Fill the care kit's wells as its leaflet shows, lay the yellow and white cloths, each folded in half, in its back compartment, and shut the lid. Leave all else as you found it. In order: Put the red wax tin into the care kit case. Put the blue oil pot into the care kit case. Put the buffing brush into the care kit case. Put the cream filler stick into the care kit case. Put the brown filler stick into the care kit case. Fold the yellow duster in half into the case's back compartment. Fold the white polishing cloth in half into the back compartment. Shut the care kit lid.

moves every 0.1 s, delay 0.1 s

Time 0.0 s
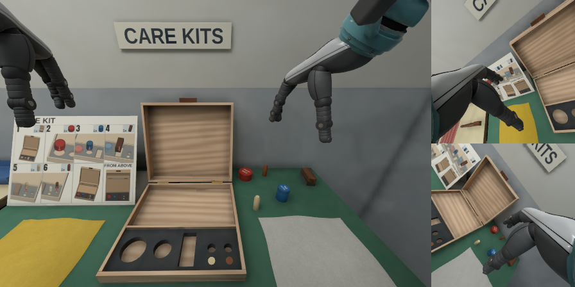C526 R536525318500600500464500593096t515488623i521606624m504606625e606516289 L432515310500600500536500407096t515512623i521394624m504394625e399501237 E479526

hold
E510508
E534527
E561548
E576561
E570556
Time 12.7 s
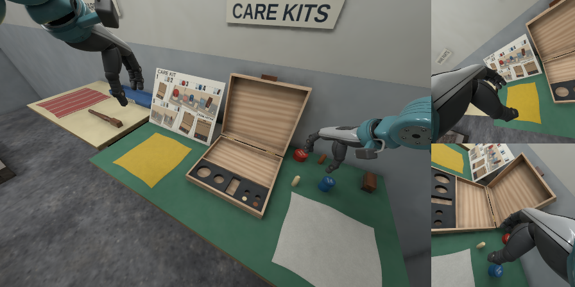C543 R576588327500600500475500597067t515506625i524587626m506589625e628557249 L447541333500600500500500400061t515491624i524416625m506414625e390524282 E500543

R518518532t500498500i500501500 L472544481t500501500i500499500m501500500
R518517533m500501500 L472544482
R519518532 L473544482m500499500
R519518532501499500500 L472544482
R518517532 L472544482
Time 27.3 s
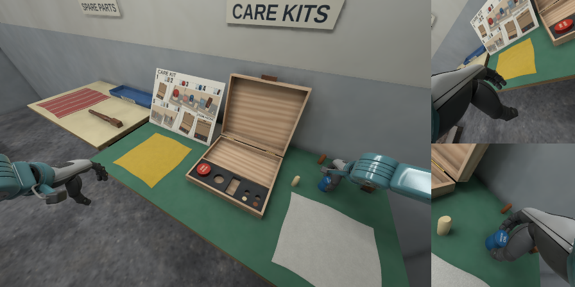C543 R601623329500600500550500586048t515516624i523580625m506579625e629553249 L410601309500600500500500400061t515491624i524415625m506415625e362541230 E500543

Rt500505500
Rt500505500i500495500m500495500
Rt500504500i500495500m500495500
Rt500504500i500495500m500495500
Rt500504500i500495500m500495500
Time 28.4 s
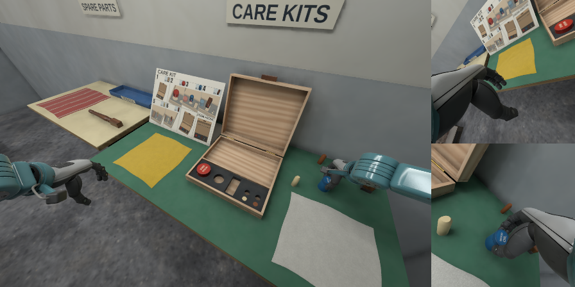C543 R601623329500600500550500586033t516524624i524571625m507571625e629552249 L410601309500600500500500400061t515491624i524415625m506415625e362541230 E500543

R498470500e502489498
R493462501e502486500
R478466502e498493509
R462477502
R451489503
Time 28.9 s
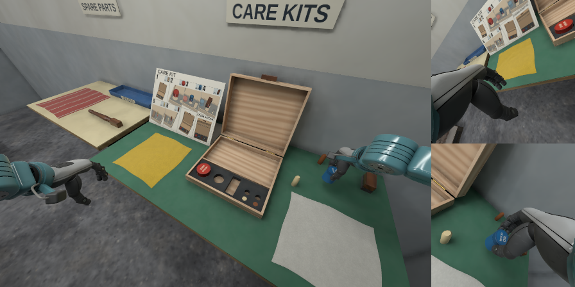C543 R597608329500600501550500586032t516524624i525571625m506571625e629548250 L410600309500600500500500400061t515491624i524415625m506415625e362541230 E500543

R448497504
R447500504
R447500504e473508540
R447500504e470506539
R448500504
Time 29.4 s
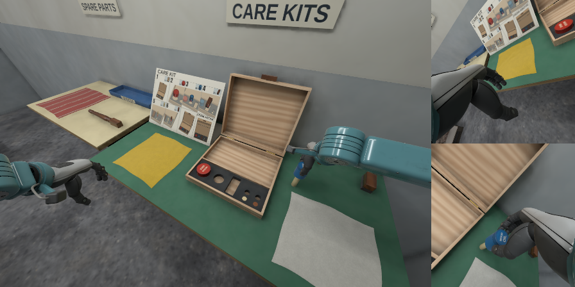C543 R570605331500600500550500586032t516524624i525571625m506571625e619552269 L410600309500600500500500400061t515491624i524415625m506415625e362541230 E500543

R448500504
R447500503
R447500503e457506531
R447500504e455503528
R448500504e453503524
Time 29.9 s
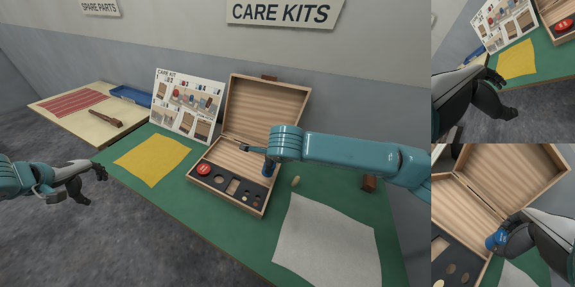C543 R541605333500600500550500586032t516524624i525571625m506571625e598557287 L410601309500600500500500400061t515491624i524415625m506415625e362541230 E500543

R448499504e452504520
R448500503e451503516
R449500503e452496513
R456502503e458491510
R465506502e467495506
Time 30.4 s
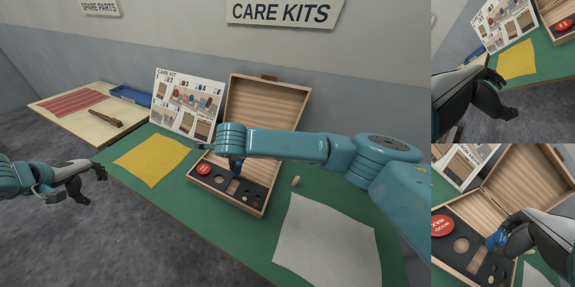C543 R513605335500600500550500586032t516524624i525571625m506571625e572557298 L410601309500600500500500400061t515491624i524415625m506415625e362541230 E500543

R476514502
R485520501
R493520500
R498517500
R499510500
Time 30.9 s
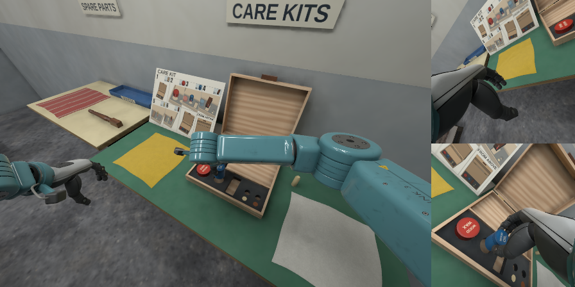C543 R501613336500600500550500586032t516524624i525571625m506571625e560559299 L410600309500600500500500400061t515491624i524415625m506415625e362541230 E500543

hold
hold
Rt501522494i497487497m501488497
hold
hold
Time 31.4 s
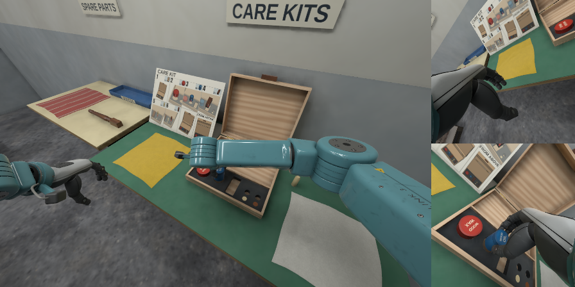C543 R501615336500600500550500586032t516524624i524571625m506571625e560561298 L410600309500600500500500400061t515491624i524415625m506415625e362541230 E500543

hold
R500501500
R501503500
R501505500
R500506500
R500506500
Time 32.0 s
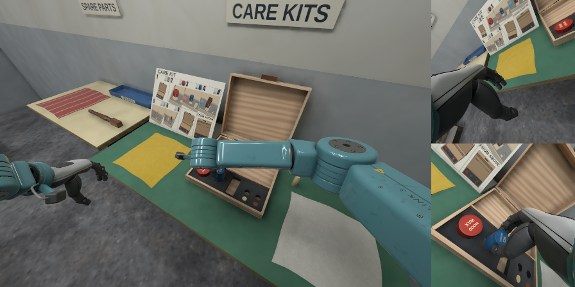C543 R501616336500600500550500586033t516523624i523571625m507571626e560561298 L410600309500600500500500400061t515491624i524415625m506415625e362541230 E500543

R500505499
R500505500
R500505500
R499505500
R500505500
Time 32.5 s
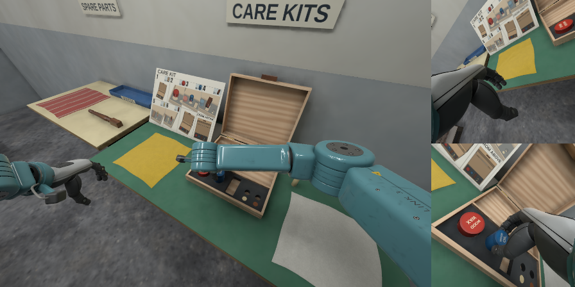C543 R501619336500600500550500586033t516523624i523571625m507571626e560563298 L410600309500600500500500400061t515491624i524415625m506415625e362541230 E500543

R500504500
hold
hold
hold
Rt500512498i499494499m500494498
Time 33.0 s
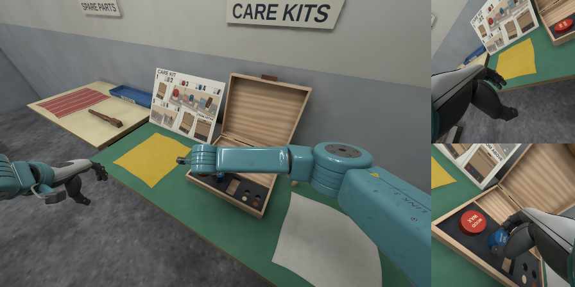C543 R501621336500600500550500586033t516523624i523571625m507571626e559564297 L410600309500600500500500400061t515491624i524415625m506415625e362541230 E500543

Rt500501500i500499500m500499500
Rt500499500i500501500m500501500
Rt500499500i500502500m500502500
Rt500499500i500503500m500503500
Rt500498500i500503500m500503500
Rt500492500i500508500m500508500
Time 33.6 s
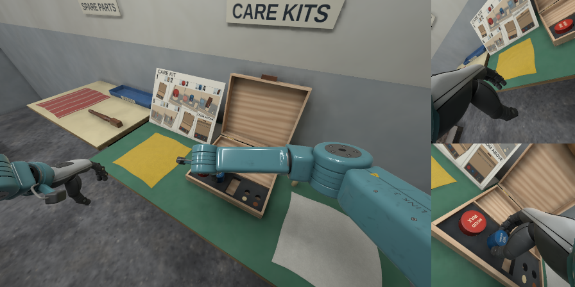C543 R501621336500600500550500586038t515520625i523573625m507573626e559564297 L410600309500600500500500400061t515491624i524415625m506415625e362541230 E500543

Rt500487500i500513500m500512500
Rt500483500i500517500m500516500
Rt500482500i500518500m500518500
Rt500486500m500514500
hold
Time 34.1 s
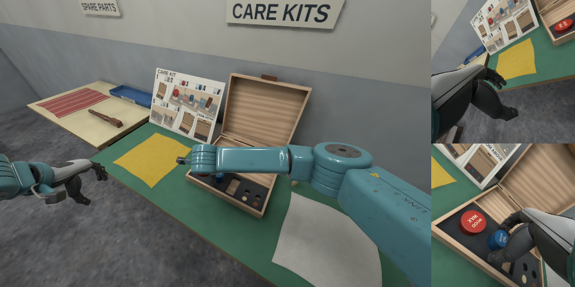C543 R501621336500600500550500586067t515506625i523589626m507587626e559564297 L410600309500600500500500400061t515491624i524415625m506415625e362541230 E500543

hold
hold
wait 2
R500499500
hold
R500494500
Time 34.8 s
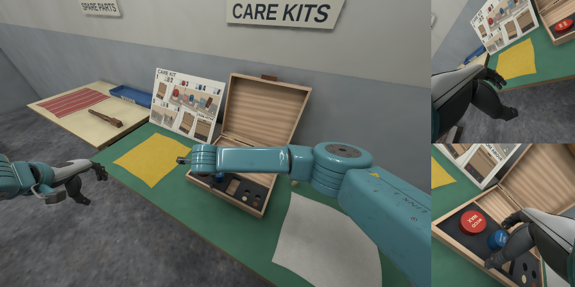C543 R501621336500600500550500586088t515495625i523598626m507598626e559564297 L410600309500600500500500400061t515491624i524415625m506415625e362541230 E500543

R500485500
R505475500e507484504
R514466500
R528469499
R543484499500501500500
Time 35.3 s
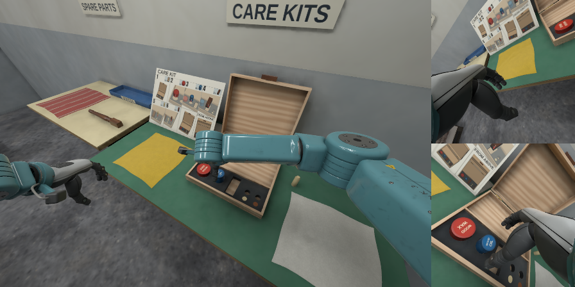C543 R505609336500600501550500586088t515495625i523598626m507598626e563558299 L410601309500600500500500400061t515491624i524415625m506415625e362541230 E500543

R553495499499502500500
R556500499499503500500e550495487
R556500499e550493483
R556500499500502499500e547494480
R556500499e545495476
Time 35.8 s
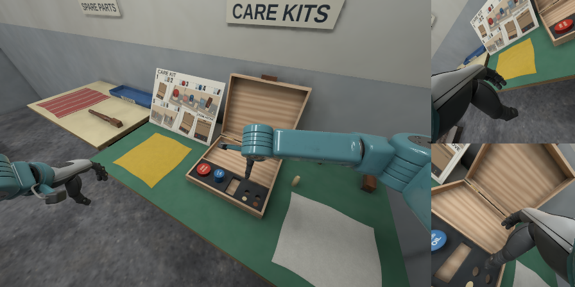C543 R531607335499600500553500585088t515495625i523598626m507598626e588555293 L410601309500600500500500400061t515491624i524415625m506415625e362541230 E500543

R555500499500502500500e543494473
R555500499500502500500e540494470
R555500499500502500500e537493468
R556500499500502500500e534493466
R556501499500502500500e530493466
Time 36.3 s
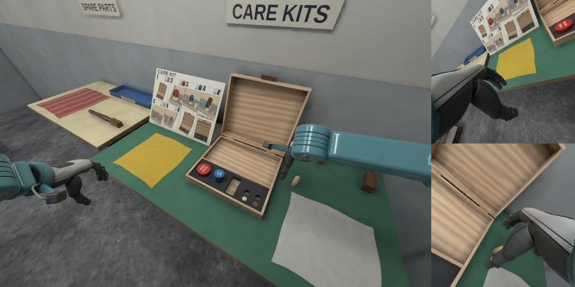C543 R561607335500600501556500583088t515495625i523598626m507598626e611552278 L410601309500600500500500400061t515491624i524415625m506415625e362541230 E500543

R556500499500502499500
R556500499500502499500
R555500499500502500500
R555500498500502500500
R556500499500502500500
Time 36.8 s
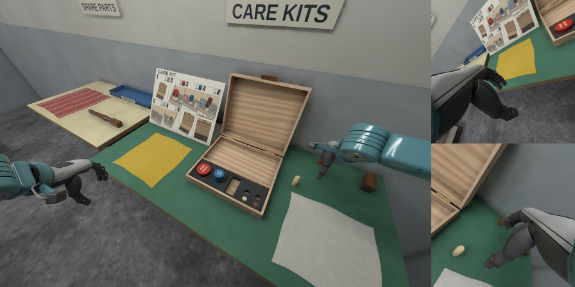C543 R594607334500600500559500581088t515495625i523598626m507598626e625548259 L410601309500600500500500400061t515491624i524415625m506415625e362541230 E500543

R556500499500502500500
R556500499500502500500
R555500499500502500500
R554500499
R552500499500502499500
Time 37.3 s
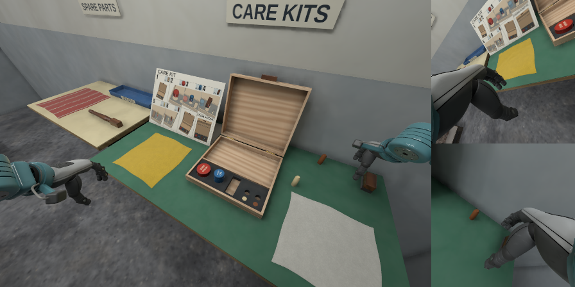C543 R624607333499600500562500579088t515495625i523598626m507598626e631546245 L410601309500600500500500400061t515491624i524415625m506415625e362541230 E500543

R547501499
R538504499501502500500
R526508499
R515513500
R506512500
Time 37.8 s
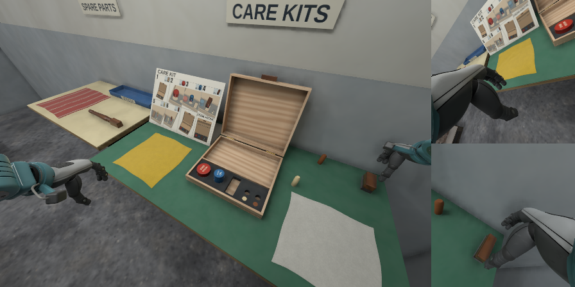C543 R644609333500600500564500577088t515495625i523598626m507598626e631545242 L410601309500600500500500400061t515491624i524415625m506415625e362541230 E500543

R502506500
hold
hold
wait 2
R498507500500499500500
R498515499
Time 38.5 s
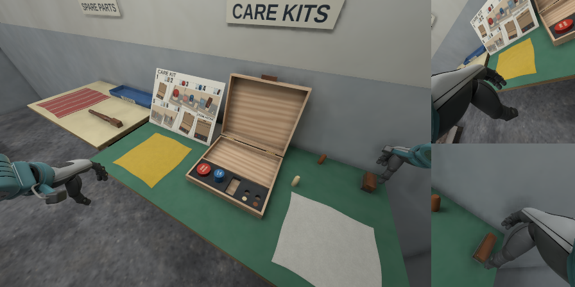C543 R646612333500600501564500577088t515495625i523598626m507598626e631546242 L410601309500600500500500400061t515491624i524415625m506415625e362541230 E500543

R498521499500499500500
R498523499500499500500e499502506
R499521499
R500515500
R500509499
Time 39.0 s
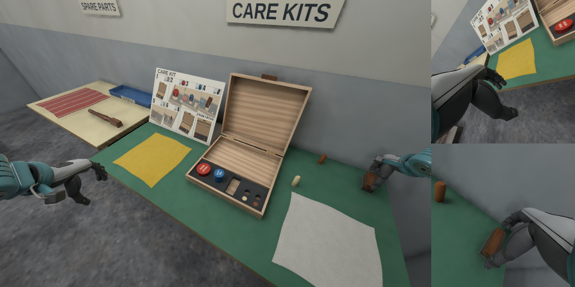C543 R645621332500600501562500578088t515495625i523598626m507598626e631547244 L410600309500600500500500400061t515491624i524415625m506415625e362541230 E500543

hold
hold
hold
Rt500504500i500496500m499496500
hold
Ri500496500
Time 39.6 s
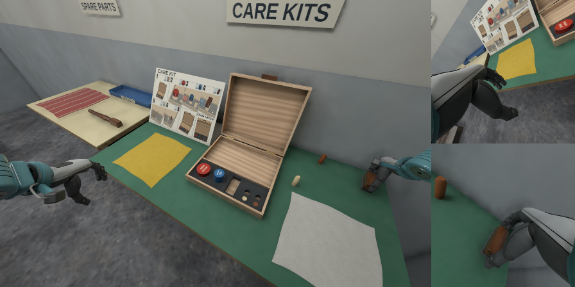C543 R645623332500600500562500578084t515497625i523596626m506597626e631548245 L410600309500600500500500400061t515491624i524415625m506415625e362541230 E500543

Rt500503500i500496500m500496500
Rt500503500i500496500m500496500
Ri500496500
Rt500503500i500496500m500496500
Ri500496500m500495500
Rt500498500i500501500
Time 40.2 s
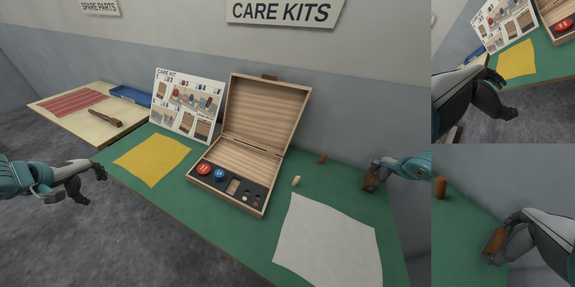C543 R645623332500600500562500578074t515501625i523590626m506591626e631548245 L410600309500600500500500400061t515491624i524415625m506415625e362541230 E500543

Rt500502500i500499500m500499499
Rt500513500i500495500m500496499
Rt501524500i500489500m500492499
R500495500t501525499i499488500m500489499
R500487500t501525498i499487499m500487498
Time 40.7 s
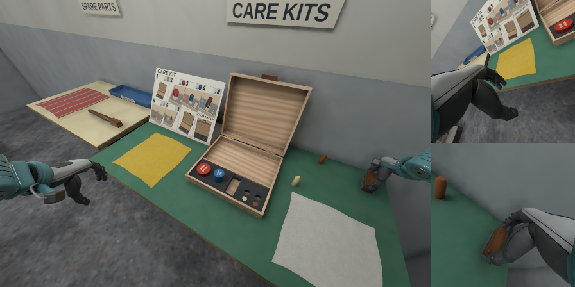C543 R645623332500600500562500578070t515504625i524588625m506589625e631548244 L410600309500600500500500400061t515491624i524415625m506415625e362541230 E500543

R499474500t501524498
R496461500
R484461500i499487500
R466472499500499500500
R452486499499498500500
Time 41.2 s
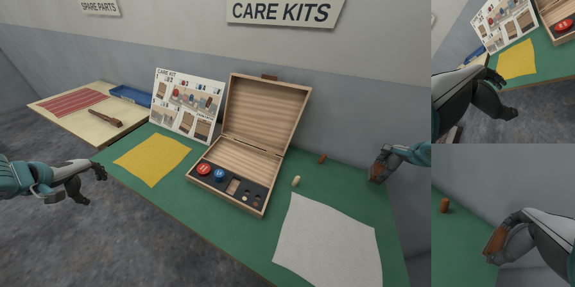C543 R642609332500600501562500578069t515504625i523588625m506588625e632544241 L410600309500600500500500400061t515491624i524415625m506415625e362541230 E500543

R447495498499498500500
R445499499500498500500
R445500499500498500500
R445500498500498500500
R445500498500498501500e492502523
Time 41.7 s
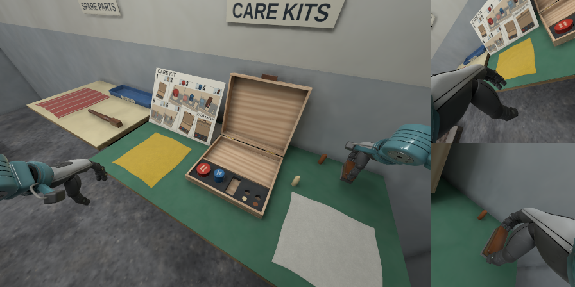C543 R614605331501600500560499580069t516504625i523588625m506588625e631545245 L410600309500600500500500400061t515491624i524415625m506415625e362541230 E500543

R445501498
R445500499499498500500
R445501498499498500500
R445500498500498500500
R445500498500498500500e476506536
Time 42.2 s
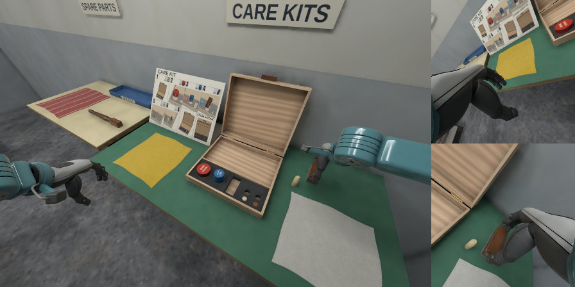C543 R581606330500600500557500582069t516504625i523588625m506588625e624549261 L410601309500600500500500400061t515491624i524415625m506415625e362541230 E500543

R445500499500498500500e472505537
R445500499500498501500e467506537
R445500498499498501500e465507535
R445499498499498500500e461507534
R445500498500498500500e457507531
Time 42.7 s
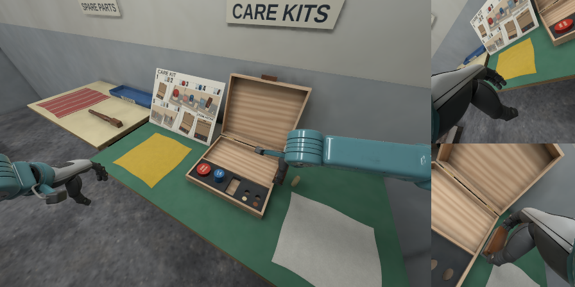C543 R551606329500600500554500584069t516504625i523588625m506588625e608552280 L410601309500600500500500400061t515491624i524415625m506415625e362541230 E500543

R445500498e455507528
R446500498500498500500e453504525
R451501499e456496521
R458503499500498501500e462493515
R468509499e469491511
